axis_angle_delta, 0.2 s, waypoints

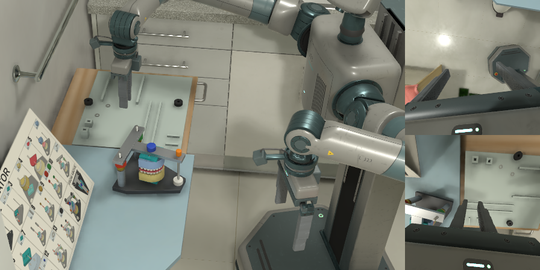R 659 -147 146, 4 -1 -100, -36 -93 -1, 28. L 355 486 254, 0 0 -100, 0 -100 0, 128. Base. Camera 758 1380 1319, -16 -74 -65, -98 19 3

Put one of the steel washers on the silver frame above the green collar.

right position: 1.5 -5.9 -2.9; rotation: -0.52 0.86 0.00 0.6
left position: 0.0 0.0 0.0; rotation: 0.95 -0.30 0.02 0.1
base: 0.0 0.0 0.0
